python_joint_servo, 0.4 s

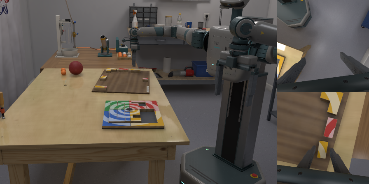R joints 91 117 -93 90 -90 89 5, 188 -819 75, -1 1 -100, -54 -84 0, 53. L joints 110 57 -94 91 101 -103 34, 603 425 259, 0 0 -100, 0 100 0, 128. Torso joints 594. Base. Camera 1484 1032 620, -56 -76 -33, -81 58 2
right.servo_j([1.591, 2.044, -1.617, 1.563, -1.575, 1.549, 0.085])
right.gripper.move(0.053)
left.servo_j([1.928, 1.003, -1.644, 1.584, 1.768, -1.795, 0.598])
left.gripper.move(0.128)
torso.move(0.594)
base.move(0.000, 0.000, 0.000)

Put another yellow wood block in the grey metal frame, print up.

right.servo_j([1.589, 2.042, -1.624, 1.561, -1.579, 1.538, 0.086])
